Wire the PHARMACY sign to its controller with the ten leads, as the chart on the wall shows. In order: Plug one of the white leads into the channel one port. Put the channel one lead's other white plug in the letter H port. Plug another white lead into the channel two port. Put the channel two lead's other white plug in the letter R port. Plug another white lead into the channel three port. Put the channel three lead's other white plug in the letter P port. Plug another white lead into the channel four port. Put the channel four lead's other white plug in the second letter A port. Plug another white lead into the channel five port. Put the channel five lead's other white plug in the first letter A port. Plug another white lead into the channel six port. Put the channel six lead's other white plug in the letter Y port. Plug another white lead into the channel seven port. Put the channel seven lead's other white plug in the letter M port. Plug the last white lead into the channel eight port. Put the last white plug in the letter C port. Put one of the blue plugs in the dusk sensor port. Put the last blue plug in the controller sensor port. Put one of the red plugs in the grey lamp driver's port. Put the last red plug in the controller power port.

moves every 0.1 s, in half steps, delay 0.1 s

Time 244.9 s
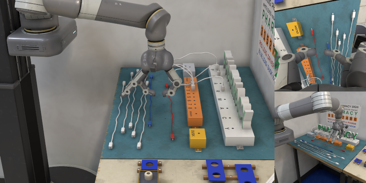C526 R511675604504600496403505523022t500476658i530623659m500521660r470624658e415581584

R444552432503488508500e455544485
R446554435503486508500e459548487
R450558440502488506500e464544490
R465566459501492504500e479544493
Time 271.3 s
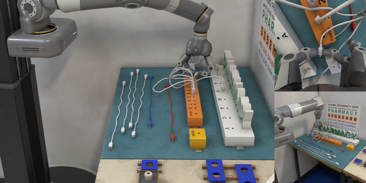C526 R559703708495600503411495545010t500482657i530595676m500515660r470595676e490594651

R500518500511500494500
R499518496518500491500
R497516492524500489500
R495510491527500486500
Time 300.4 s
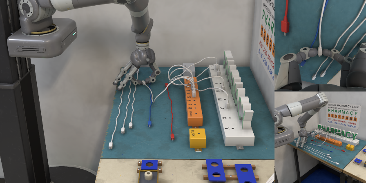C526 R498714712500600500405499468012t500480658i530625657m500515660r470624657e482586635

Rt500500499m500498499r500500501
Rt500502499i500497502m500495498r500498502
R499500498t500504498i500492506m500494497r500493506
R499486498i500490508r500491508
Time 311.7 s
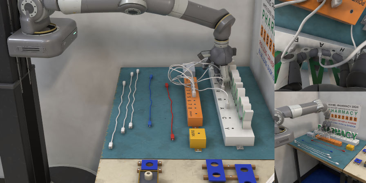C526 R581702687503600507483494598006t500483657i530626656m500512660r470626655e491600652

Rt500493501i500499501m500510500r500499502
Rt500492501m500512500
Rt500491501m500513500
R500498500m500506501
Rt500496501m500500501
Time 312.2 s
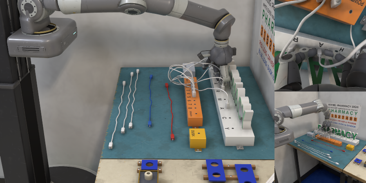C526 R581702687503600507483493598022t500477658i530625657m500522659r470625656e491600651

Rt500497500m500497500
Rt500498500m500497500
Rt500499500
Rt500501500
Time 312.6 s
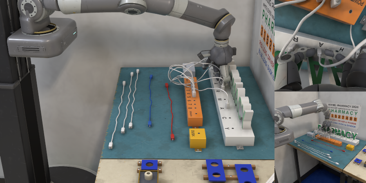C526 R581702687503600507483493598025t500474658i530625657m500521660r470625657e491600652

hold
Rt500502500
R502484499499502496500
R508456501500502487500t500502500
R510424503492502483500
R506404511479502486500
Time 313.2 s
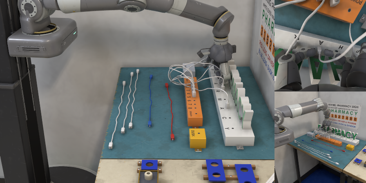C526 R582698687508599507484494599022t500475658i530625657m500521660r470625657e490595649

R510398515464504493500e496428562
R514400514455504498500e506454595
R520406510446504499500e510480617
R526410507443504499500
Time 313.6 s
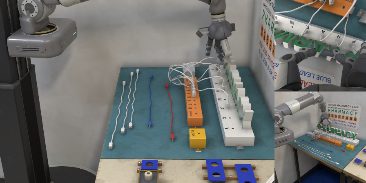C526 R585676688515597483486519597021t500476658i530625657m500521660r470625657e489580661

R512420499447500501500
R482432481455490505500
R460454463472484509500
R446484454493482511500
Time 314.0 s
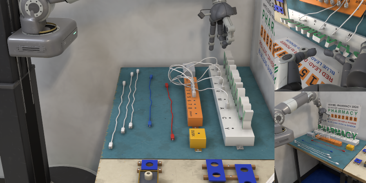C526 R586658687515585449484553583021t500476658i530625657m500521660r470625657e489577679

R440506453507480512500
R429510449512476516500
R415510444515474516500e450440394
R409512439516472518500
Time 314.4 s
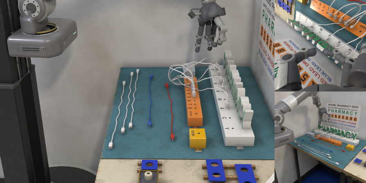C526 R573657676516586452466550579021t500476658i530625657m500521660r470625657e482561664

R411512435518470519500
R412512437519470518500
R410514438519472518500e432476401
R409514437518472519500e430488402
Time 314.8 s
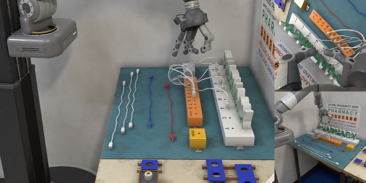C526 R553660663515593466443536574021t500476658i530625657m500521660r470625657e467550641

R411514435518470519500e427496407
R412512437518470519500e425502414
R412512437518472519500e424508417
R414516436516472518500e425516421
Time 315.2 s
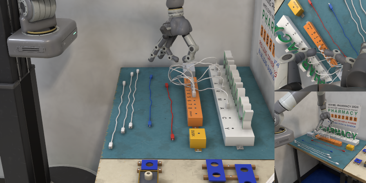C526 R533663650508598481424519562021t500476658i530625657m500521660r470625657e451548621

R415522437515474516500e425522427
R414528440514478514500
R414532440513480513500
R417536440513482513500e431530445
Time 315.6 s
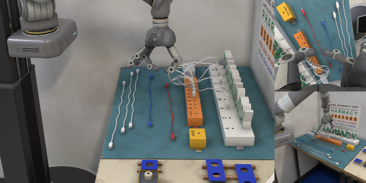C526 R513667636500600493411503546021t500476658i530625657m500521660r470625657e434552606

R417538440511484511500e435534450
R419542442509484511500e435534457
R421544445507484509500e437536463
R437552456506488508500e457540468
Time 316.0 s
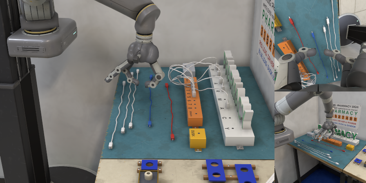C526 R494676623492600501406493533021t500476658i530625657m500521660r470625657e418559595

R459566471504494505500e483544472
R482570486e504544479
R495560497500498503500e516540485
R498538501
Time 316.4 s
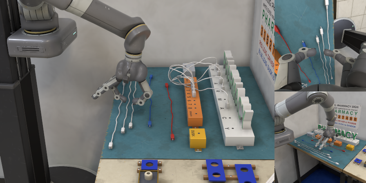C526 R484690616488599504405488527021t500476658i530625657m500521660r470625657e413568588

hold
hold
hold
R502504499
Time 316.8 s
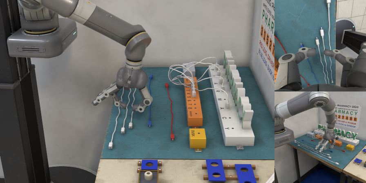C526 R484695617488599503404487526021t500476658i530625657m500521660r470625657e415572587

R502520499
R500538500
R500546500e509534488
R499546498
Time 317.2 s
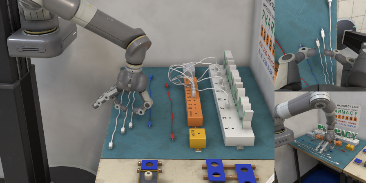C526 R484699616487599503404487527021t500476658i530625657m500521660r470625657e416574586

R500546500
R500542500499500498500
R500536500e504530492
R500530500
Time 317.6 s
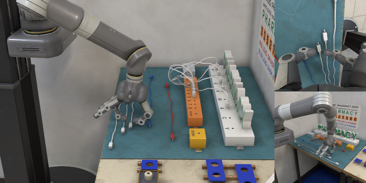C526 R484709616488599503404487527021t500476658i530625657m500521660r470625657e419582585

R500518500
hold
hold
Rt500502501m500496500
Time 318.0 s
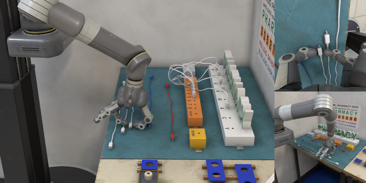C526 R484713616488599503404488527020t500477657i530625657m500521660r470625657e420585584

Rt500503501m500495500
Rt500503501m500495500
Rt500503501m500495500
Rt500503501m500495500
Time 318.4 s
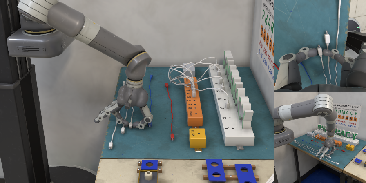C526 R484713616488599503404488527014t500480657i530625657m500517660r470625657e419585584

Rt500498501m500499500
Rt500499500i500498502m500497498r500499501
Rt500501499i500493506m500495497r500495504
Ri500493506r500491508
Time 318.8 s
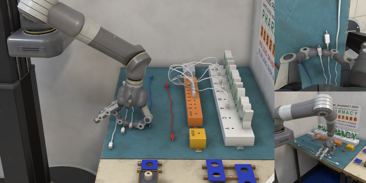C526 R484713616488599503404488527011t500480657i530624657m500515660r470624657e419585584

Rt500503500i500492506m500495498
Ri500492506r500492506
Ri500492506r500492506
R498500501i500492505m500495498r500492505
